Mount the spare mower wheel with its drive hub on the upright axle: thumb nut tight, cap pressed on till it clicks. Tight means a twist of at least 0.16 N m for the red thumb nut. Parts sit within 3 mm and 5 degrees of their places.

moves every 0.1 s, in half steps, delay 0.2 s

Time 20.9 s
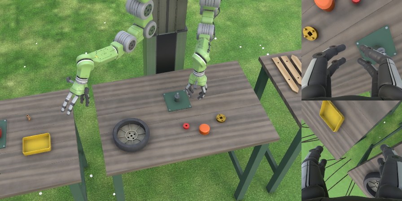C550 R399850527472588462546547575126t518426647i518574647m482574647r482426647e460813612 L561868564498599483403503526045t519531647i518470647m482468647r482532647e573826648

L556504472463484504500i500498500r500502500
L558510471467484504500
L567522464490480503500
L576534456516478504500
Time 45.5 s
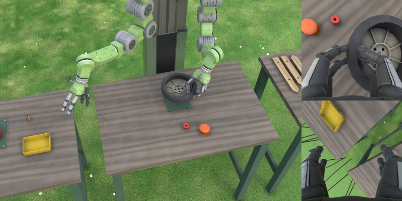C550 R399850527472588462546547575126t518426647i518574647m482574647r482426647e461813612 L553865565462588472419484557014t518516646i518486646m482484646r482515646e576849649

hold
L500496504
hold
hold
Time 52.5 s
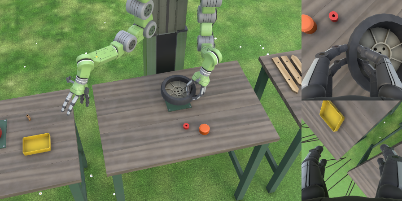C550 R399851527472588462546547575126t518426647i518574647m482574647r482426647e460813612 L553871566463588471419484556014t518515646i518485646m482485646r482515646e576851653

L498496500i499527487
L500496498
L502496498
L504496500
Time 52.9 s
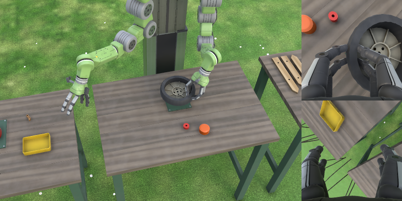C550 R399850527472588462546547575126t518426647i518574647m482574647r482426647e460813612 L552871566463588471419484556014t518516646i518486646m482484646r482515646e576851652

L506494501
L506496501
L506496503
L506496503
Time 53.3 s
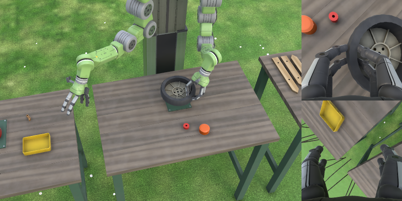C550 R399850527472588462546547575126t518426647i518574647m482574647r482426647e460813612 L553871566463588471419484556014t518516646i518486646m482484646r482515646e576851652

hold
hold
L506502501
L506508501
L506512501
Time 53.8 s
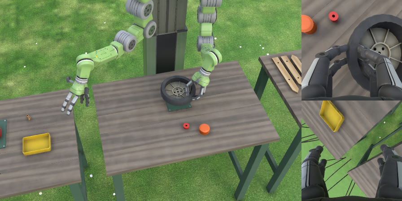C550 R399850527472588462546547575126t518426647i518574647m482574647r482426647e460813612 L553871566463588471419484556014t518516646i518486646m482485646r482515646e576851652

L506512501
L508508503
L507502505
L505500507
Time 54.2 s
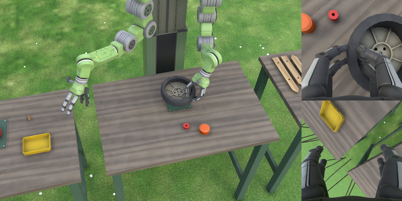C550 R399851527472588462546547575126t518426647i518574647m482574647r482426647e461813612 L553873566462588472419483556014t518515646i518485646m482485646r482515646e576851653

L503498506t500475486m499530485
L502498504
L500498502
L498498502
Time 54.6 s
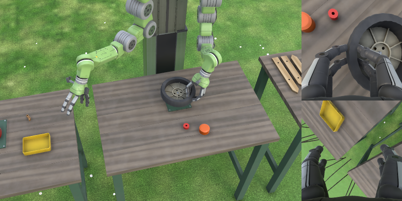C550 R399851527472588462546547575126t518426647i518574647m482574647r482426647e461813612 L553874566463588471419484556014t518515646i518485646m482485646r482515646e576852654

L498498500
L500496498
L502496498
L504496498
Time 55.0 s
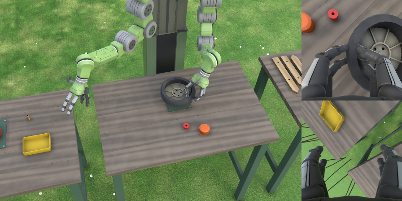C550 R399850527472588462546547575126t518426647i518574647m482574647r482426647e461813612 L552874566463588471419484556014t518516646i518486646m482484646r482515646e576852653

L506496499
L508496501
L510496503t501475487i499526488r499466479
hold
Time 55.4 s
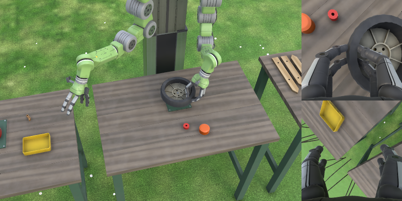C550 R399851527472588462546547575126t518426647i518574647m482574647r482426647e460813612 L552874566463588472419484556014t518516646i518486646m482485646r482515646e576852653

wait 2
L506498501
L504502500
L504504502
L504504502
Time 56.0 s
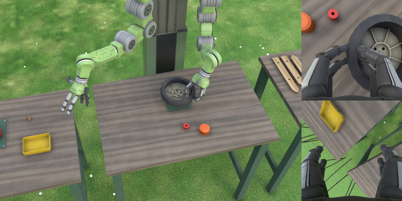C550 R399850527472588462546547575126t518426647i518574647m482574647r482426647e461812612 L553874566463588471419484556014t518516646i518486646m482485646r482515646e576852654

hold
hold
hold
R526500503502496498500t500505500i500495500m500495500r500505500e506518501 L504500502498500498500t500485493i500515494m500517493r500480490e500498498
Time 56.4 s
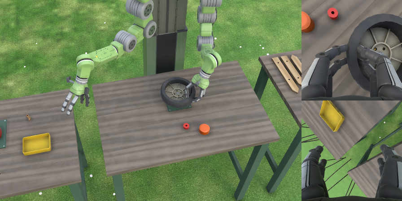C550 R399851527472588462546547575126t518426647i518574647m482574647r482426647e461813612 L553875566463588471419484556014t518516646i518485646m482485646r482515646e576852654

R554504502504490498500t500511500i500490500m500490500r500510500e506516501 L504496502t500499500i500502500m500502500r500498500e500502496
R584508502508484497500t500511500i500489500m500489500r500511500 L504472502500500500500t500501500i500499500m500499500r500501500
R600508502508480497500t500509500i500489500m500489500r500511500 L506448501t500501500i500499500m500499500r500501500
R609510501509478495500t500506500i500489500m500489500r500511500 L519434496498494498500t500500499i500498500m500498500r500500499
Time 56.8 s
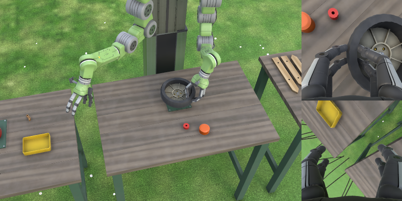C550 R408852528476590463542544579111t518436647i518564647m482564647r482436647e464816613 L553874566464589471419485556018t518519647i518485646m482484646r482518647e576852653

R613514501511478493500t500505500i500489500m500489500r500511500 L535432490499486494500t500498498i500497500m500497500r500499499
R613512501511478493500t500505500i500489500m500489500r500511500 L554450486497476490500t500505499i500491500m500492500r500502498
R613512501511478493500t500507500i500489500m500489500r500511500 L564472483497470488500t500511500i500487500m500488500r500510499
R610512503511478493500t500508500i500489500m500489500r500511500 L568486484498466484500i500489500
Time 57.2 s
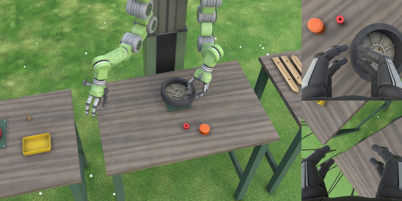C550 R430854528484593466531537588090t518444647i518551647m482551647r482449647e470819616 L559862564470589467413489549024t518521646i518481646m482480646r482521647e576848649

R610512503511478495500t500508500i500489500m500489500r500511500 L569488482498466484500i500493500r500506500
R608512503511478495500t500508500i500489500m500489500r500511500 L569486482496466483500
R611514501511478493500t500509500i500488500m500488500r500512500 L571486480496466483500
R609516501511478493500t500509500i500488500m500488500r500512500 L571486480496466481500
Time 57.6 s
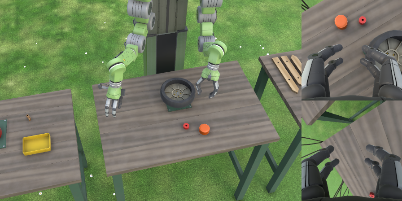C550 R453857528491595472518530594067t518454647i518537647m482537647r482463647e475821618 L573859560488591460404499527044t518530646i518470646m482470646r482530646e577847647

R609518501509478493500t500510500i500494500m500494500r500506500 L571486480496466483500
R609520501507478495500t500512499i500494499m500494499r500506499 L573486478495466487500
R608524503504478496500t500512499 L579486479497464494500
R606526502502478498500t500503499i500493498m500493498r500507498 L583484478496464502500
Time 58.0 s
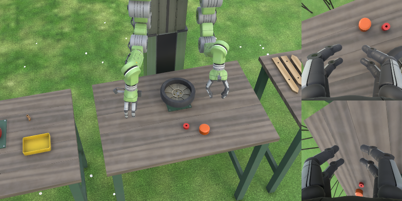C550 R476861528498597477504523597043t518467647i518527647m482527647r482473647e479821617 L589856555507590458401510503044t518530646i518470646m482470646r482530647e578846643

R606528502502480498500t500508498i500482495m500482495r500518495 L587484476493466507500
R607528500502480498500t500504501i500500501m500500501r500500501 L590484474493466509500
R607530500502478498500t500506499i500495499m500495499r500505499 L592484474493464511500
R604530502502478498500t500500501i500508502m500508502r500492502 L590484474493464511500
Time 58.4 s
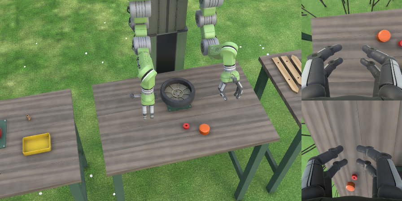C550 R498867529502598479490521597022t518477646i518515644m482515644r482485644e484824616 L607853550514589458402505479044t518530646i518470646m482470646r482530647e582844636

R604530502502478498500 L587484476493466509500
R604528502502480498500 L573484480493472507500
R604528502502480498500i500503501m500503501r500497501 L558486485493478505500
R604528502502480498500 L531492492496486504500
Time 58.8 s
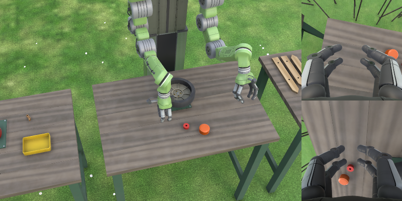C550 R519874529505598482475518595029t518477646i518522646m482522646r482478646e490826611 L624851545518589457410497456044t518530646i518470646m482470646r482530647e590841629

R600528502502480498500 L510496499
R585524500502482498500
R564518501500486498500
R534508502500492498500
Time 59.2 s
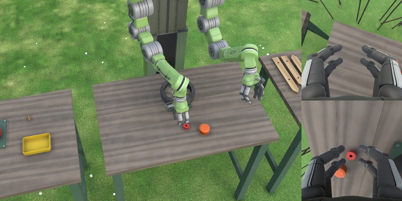C550 R540879529507599485462516591030t518477647i518523647m482523647r482477647e498826606 L629850544519588457413495451044t518530646i518470646m482470646r482530647e591840627

R512502501
hold
hold
hold
